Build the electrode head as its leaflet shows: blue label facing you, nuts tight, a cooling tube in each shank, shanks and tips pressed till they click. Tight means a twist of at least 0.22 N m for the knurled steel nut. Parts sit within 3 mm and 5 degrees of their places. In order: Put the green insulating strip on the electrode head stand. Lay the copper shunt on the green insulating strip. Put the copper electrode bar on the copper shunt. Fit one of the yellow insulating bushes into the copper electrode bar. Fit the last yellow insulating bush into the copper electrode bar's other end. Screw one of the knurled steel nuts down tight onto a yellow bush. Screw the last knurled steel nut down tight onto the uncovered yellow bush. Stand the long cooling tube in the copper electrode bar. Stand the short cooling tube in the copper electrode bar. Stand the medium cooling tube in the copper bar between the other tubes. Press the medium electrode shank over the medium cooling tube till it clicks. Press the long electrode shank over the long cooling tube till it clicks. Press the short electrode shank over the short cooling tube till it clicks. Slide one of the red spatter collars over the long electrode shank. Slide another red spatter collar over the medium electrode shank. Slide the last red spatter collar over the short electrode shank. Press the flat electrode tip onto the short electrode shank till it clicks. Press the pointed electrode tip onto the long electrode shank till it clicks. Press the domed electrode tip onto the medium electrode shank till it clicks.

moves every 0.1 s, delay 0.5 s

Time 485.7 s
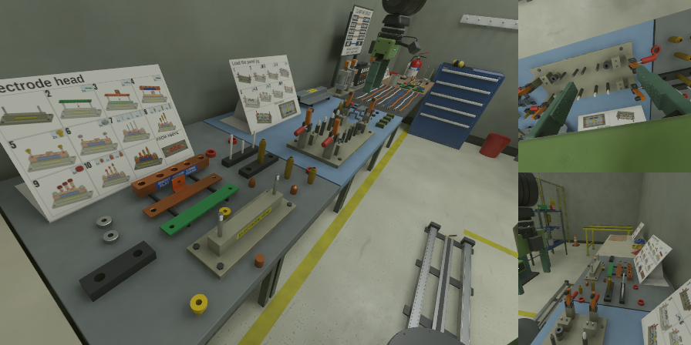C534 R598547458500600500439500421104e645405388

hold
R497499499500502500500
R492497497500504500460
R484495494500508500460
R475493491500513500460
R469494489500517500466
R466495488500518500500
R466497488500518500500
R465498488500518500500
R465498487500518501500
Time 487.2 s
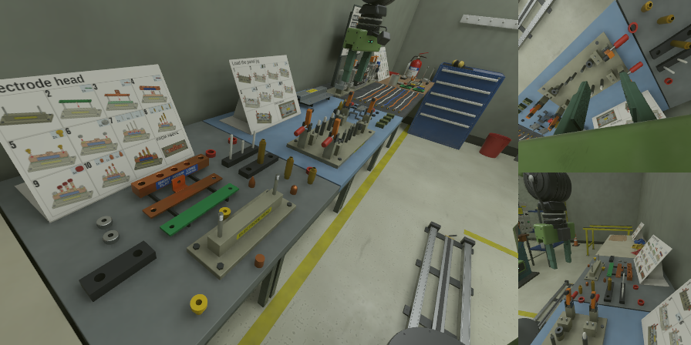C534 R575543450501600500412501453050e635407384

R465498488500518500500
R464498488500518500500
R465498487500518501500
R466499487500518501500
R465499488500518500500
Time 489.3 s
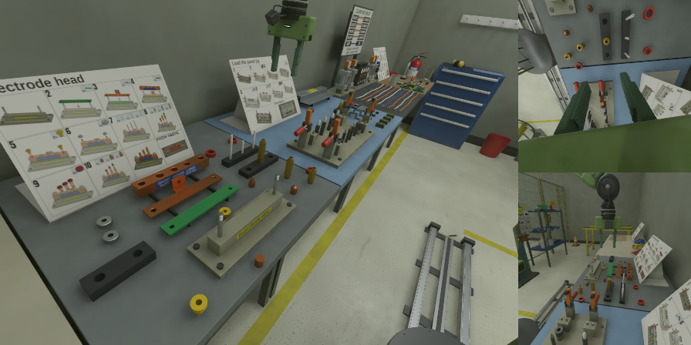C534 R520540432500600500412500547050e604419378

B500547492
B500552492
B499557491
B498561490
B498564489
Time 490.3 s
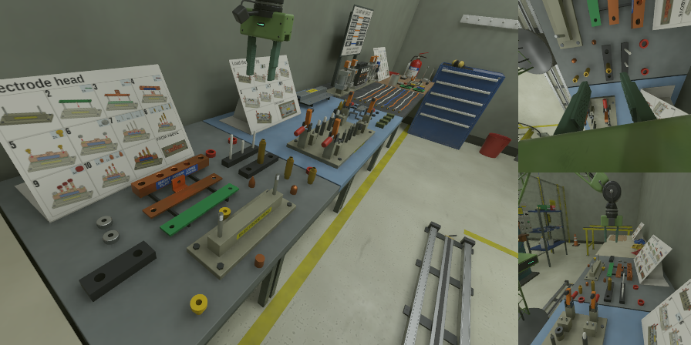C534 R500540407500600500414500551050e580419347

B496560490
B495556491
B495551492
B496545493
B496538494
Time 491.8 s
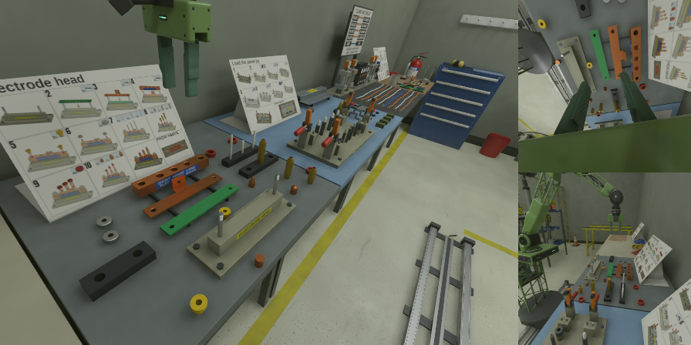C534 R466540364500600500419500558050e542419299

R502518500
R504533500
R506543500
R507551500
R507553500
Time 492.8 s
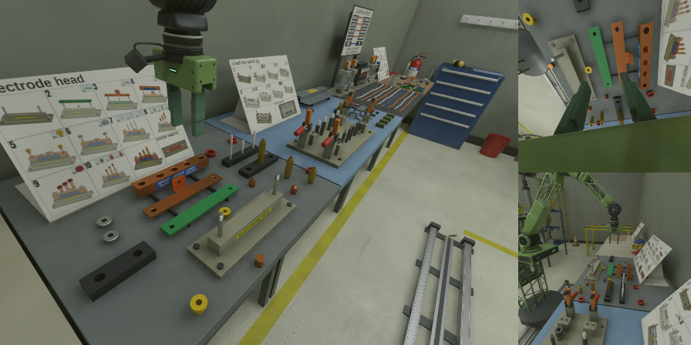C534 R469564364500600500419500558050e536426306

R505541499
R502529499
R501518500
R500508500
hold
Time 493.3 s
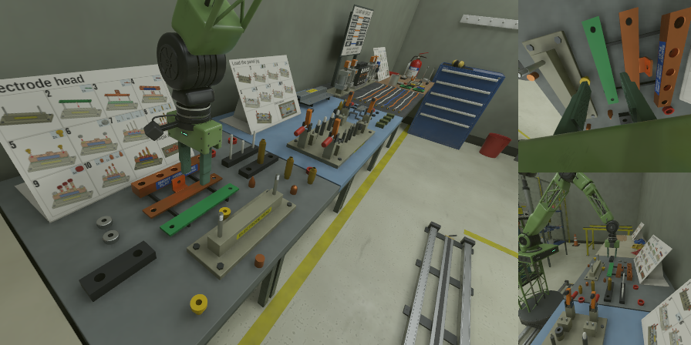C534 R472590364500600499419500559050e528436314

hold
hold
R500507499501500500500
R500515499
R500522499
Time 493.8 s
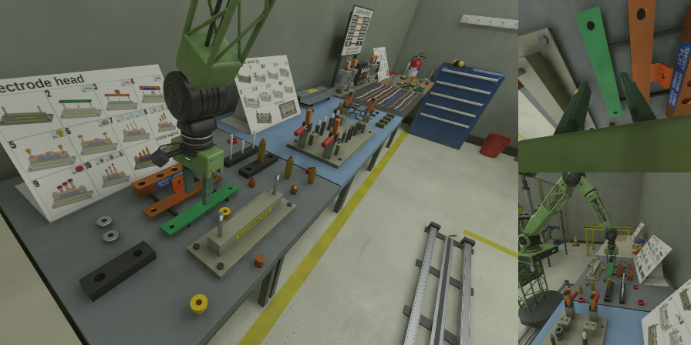C534 R473601363500600500419500559050e523444319

R500523500
R500519500
R500513500
R500505500
hold
R500500500500500500460
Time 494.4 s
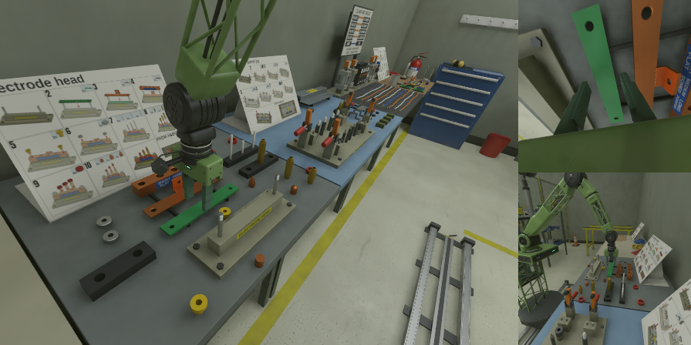C534 R473608363500600500419500559050e520449322

R500500500500500500460
R500500500500500500460
R500500500500500500461
hold
hold
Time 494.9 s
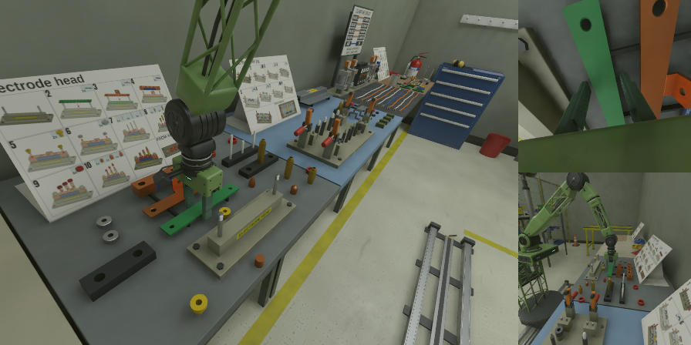C534 R473613363500600500419500559050e518451323

R500499500
R501493500
R504486499
R511479496
R519474493500501500500
R528470490
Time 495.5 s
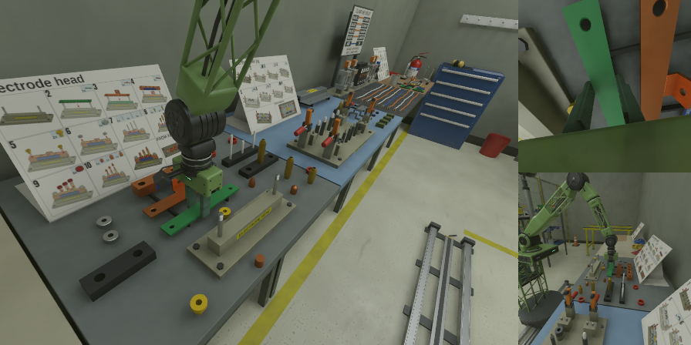C534 R473613363500600500419500559035e518451323

R532467488500501500500
R534466487
R534467488499501499500
R531470489499501499500
R526475490
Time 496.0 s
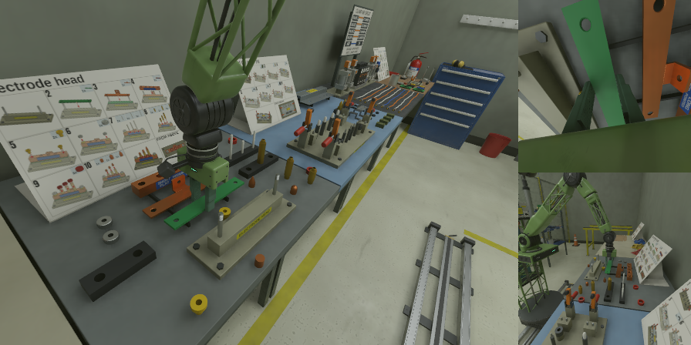C534 R479603361500600501420499560035e527440318

R520483492500501500500
R515493495
R509502498
R503507499500500499500
R500506500
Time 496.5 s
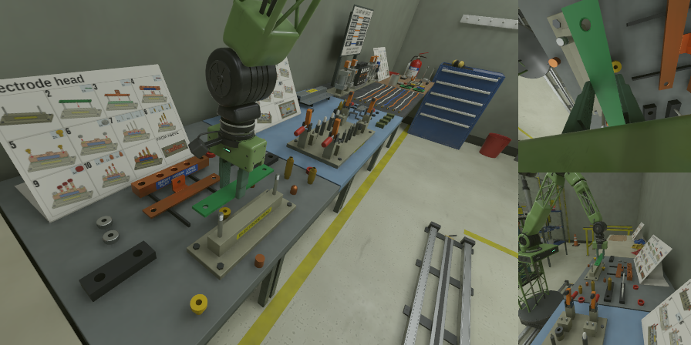C534 R496586354500600500421500561035e542424310

hold
hold
hold
R500500500
hold
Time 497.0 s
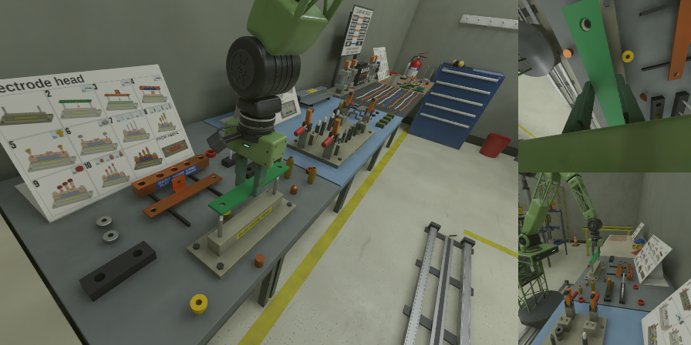C534 R502585352500600500421500561035e545423309

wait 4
R500503499
R499506498
R499507498
R500506499
R500506500
R500506501
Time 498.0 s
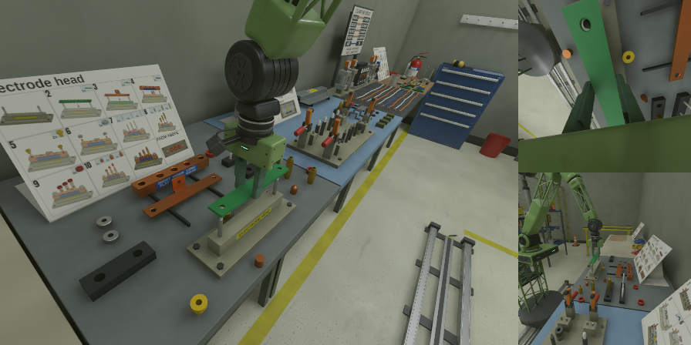C534 R502585352500600500421500561035e544423309

hold
R500501500
hold
hold
R500508500
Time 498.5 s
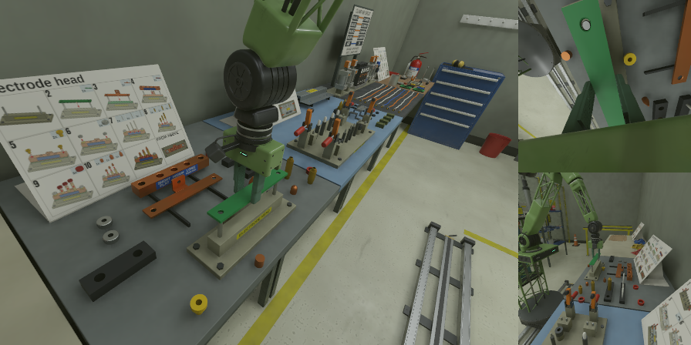C534 R502589351500600500421500561035e542425311

R500517500
R500525500
R500527500
R500522500
R500514500
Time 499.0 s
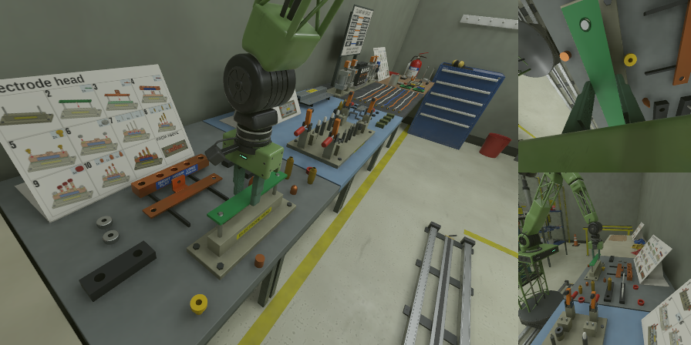C534 R502590351500600500421500561035e542426311

R500507500
R500506501
R500503500
hold
hold
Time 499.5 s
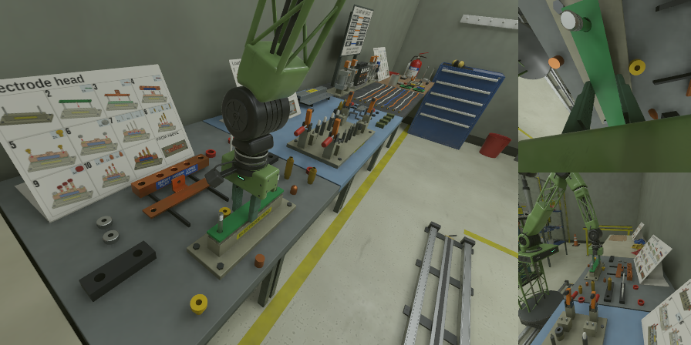C534 R502602351500600500421500561035e535434318

R500500500
hold
hold
hold
hold
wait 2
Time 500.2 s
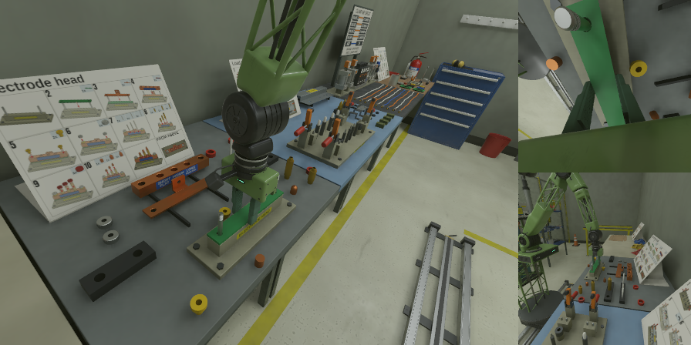C534 R502603351500600500421500561035e535434318

hold
R500500500500500500510
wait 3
R500499500
R500493500
R499487501
R494481504
R488481509500500500523
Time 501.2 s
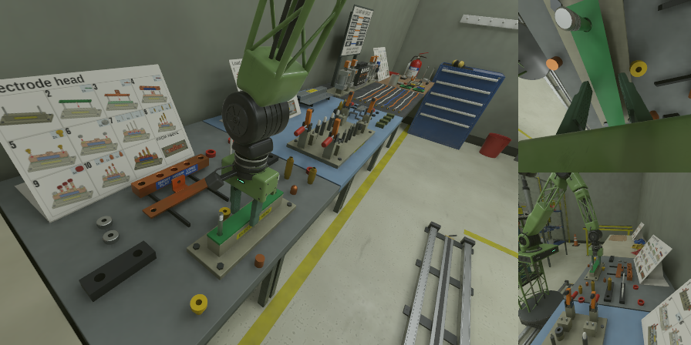C534 R502603351500600500421500561045e535434318

R478487515
R469494521
R462500526
R459502529
R457502530
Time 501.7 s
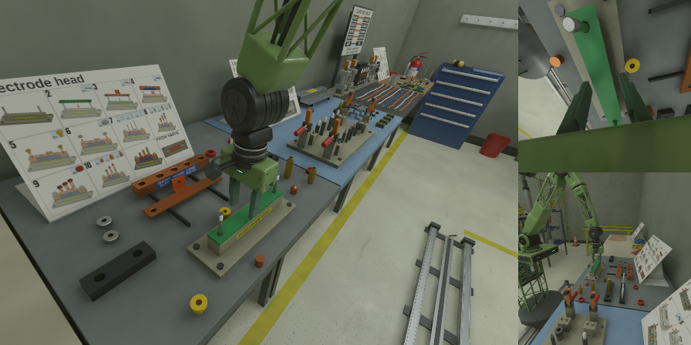C534 R499596353500600500421500561048e537431315

R457502529
R459502528
R463503525
R471506519
R480509514
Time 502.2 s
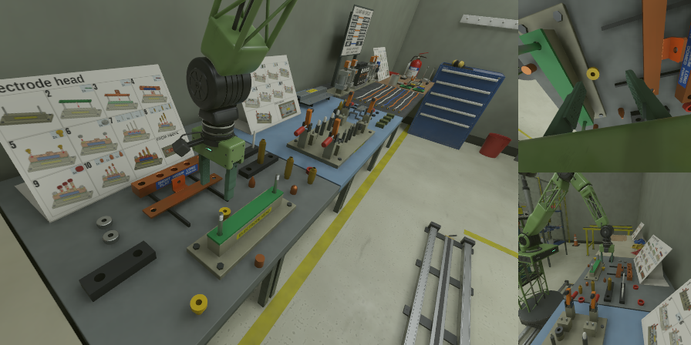C534 R480595368501600500421501562068e529439320

R489512508
R495511503
R499506500
hold
hold
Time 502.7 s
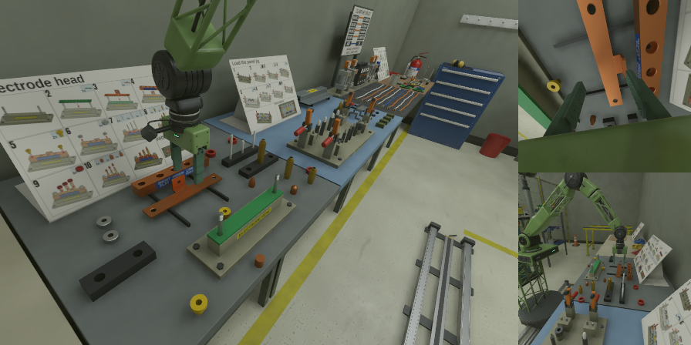C534 R462598380501600500421501561068e521451325

hold
R500508500
R500516499
R500523499
R500523500
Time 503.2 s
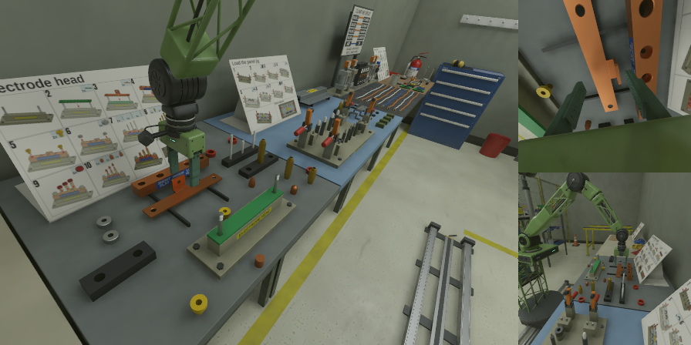C534 R461600381500600500421500561068e519453327

R500520500
R500513500
R500505500
hold
R500501500500500500460
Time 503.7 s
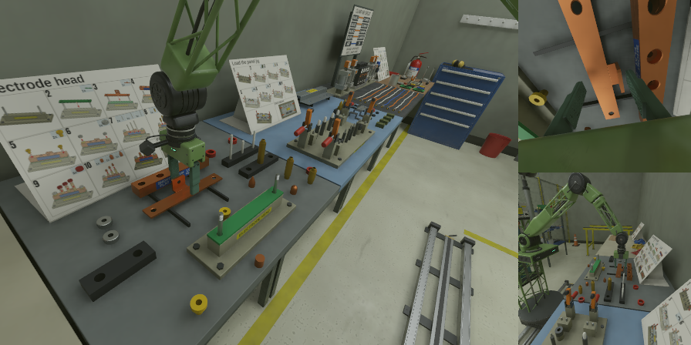C534 R461609380500600500421500561068e516458329

R500500500500500500460
R500500500500500500460
R500500500500500500460
R500499500500500501490
R501493499500500501490
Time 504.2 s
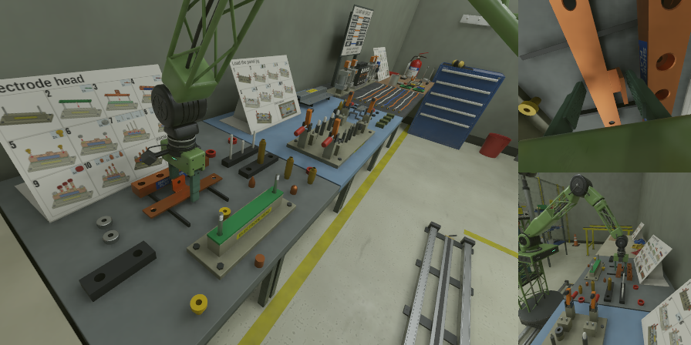C534 R461612380500600500421500561068e515460330

R505486498500500500490
R513480493
R522476488
R531473483
R537472481
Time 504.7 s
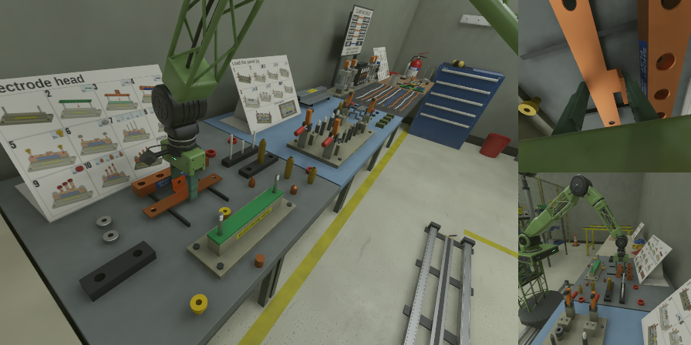C534 R461612380500600500421500561054e516459330

R539472479
R540472479
R540471479
R540472479
R536474480
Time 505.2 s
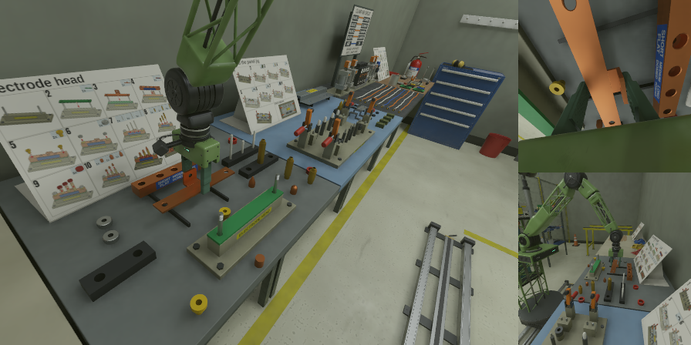C534 R474600373500600501421499561054e526445324

R532477483
R525485487
R518494491
R509503495
R504507498
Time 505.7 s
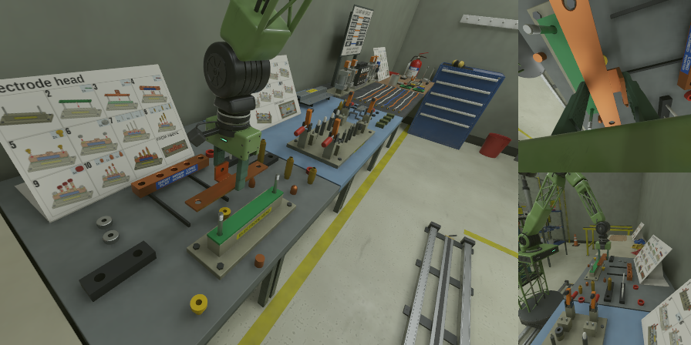C534 R493587363500600501421499561054e538431316

hold
R501501500
hold
hold
R500502500
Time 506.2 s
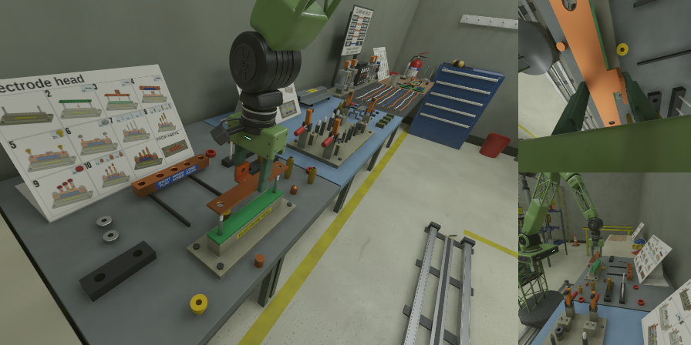C534 R503584357500600500421500561054e546423311

R500505500
R499506500
R500505500
R500505500
R500505500
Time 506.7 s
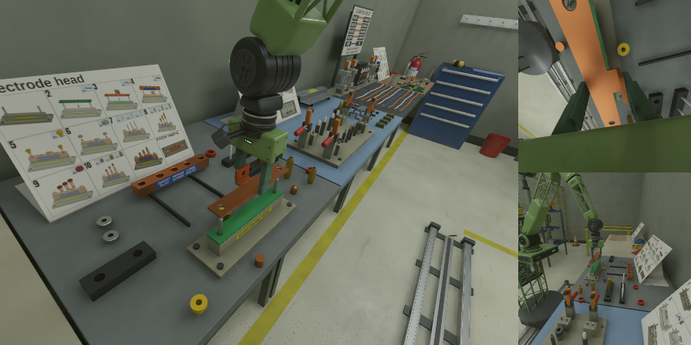C534 R503585357500600500421500561054e546424312

R500502500
hold
hold
R500505500
R500512500
